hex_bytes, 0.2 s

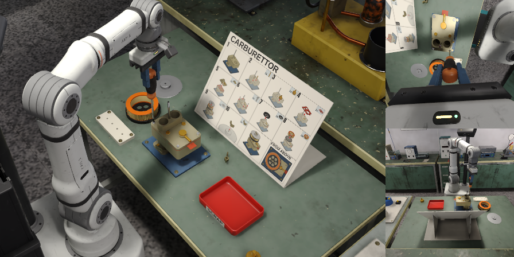R -120 1009 1128, 0 100 -1, -62 -1 -78, 31. Base. Camera 1292, 0 73 68, 100 0 0

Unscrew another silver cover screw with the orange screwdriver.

7F77FD83D8028036C4FFF800800800
